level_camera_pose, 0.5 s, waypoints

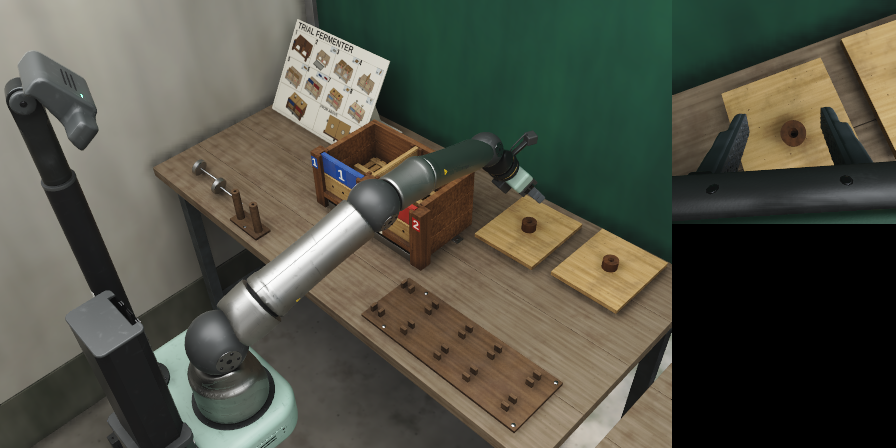R 373 1096 1318, 56 78 28, 43 1 -90, 64. Base. Camera 1234, -6 66 75, 100 9 0
R593774580556578528543501410064 B500500500

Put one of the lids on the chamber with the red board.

R595794579557577529546500411064
